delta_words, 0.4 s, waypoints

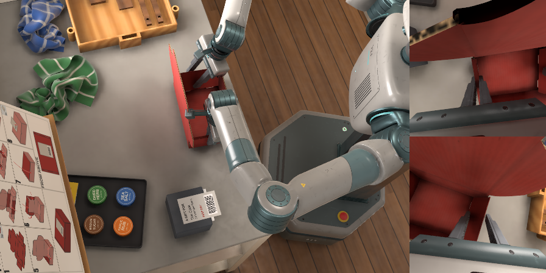R 140 1563 855, -31 95 -2, -40 -11 91, 47. L 194 1573 644, -1 100 0, -23 0 97, 9. Base. Camera 1616, 10 92 38, 99 -11 0

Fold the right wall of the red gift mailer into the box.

R left 8 up 16 near 8 tipaway 27 ccw 32 tipleft 16 open 25 L down 2 near 1 tipright 1 close 9 B500500500
